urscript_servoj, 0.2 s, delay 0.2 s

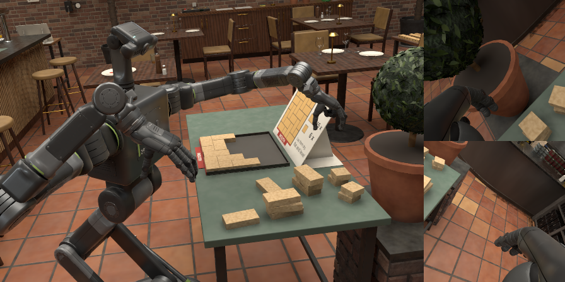R joints 108 81 -59 128 -78 91 -149, 331 -290 349, 0 0 -100, 94 35 0, 96, tips 15 -12 123, 21 106 124, 4 106 125, -13 107 122, -28 104 102. L joints 93 58 -76 85 63 -77 45, 595 393 228, 0 0 -100, -95 -31 0, 74, tips 15 -3 125, 24 -92 125, 6 -92 125, -10 -40 66, -21 -39 59. Torso joints 268. Base. Camera 784 -969 783, -40 82 -41, 91 41 -7
servoj([1.8846, 1.4126, -1.0292, 2.2383, -1.3573, 1.5905, -2.5960]) # right
rq_move(0) # right
set_thumb([0.015, -0.012, 0.123]) # right
set_index([0.021, 0.106, 0.124]) # right
set_middle([0.004, 0.106, 0.125]) # right
set_ring([-0.013, 0.107, 0.122]) # right
set_little([-0.028, 0.104, 0.102]) # right
servoj([1.6266, 1.0051, -1.3201, 1.4775, 1.0921, -1.3472, 0.7798]) # left
rq_move(59) # left
set_thumb([0.015, -0.003, 0.125]) # left
set_index([0.024, -0.092, 0.125]) # left
set_middle([0.006, -0.092, 0.125]) # left
set_ring([-0.010, -0.040, 0.066]) # left
set_little([-0.021, -0.039, 0.059]) # left
set_torso([0.268])
set_base([0.000, 0.000, 0.0000])

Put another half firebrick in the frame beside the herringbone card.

servoj([1.4787, 0.8828, -1.3692, 1.3163, 0.9398, -1.2273, 0.9625]) # left
set_index([0.023, -0.091, 0.125]) # left
set_middle([0.006, -0.091, 0.125]) # left
set_base([0.000, 0.000, -0.0004])
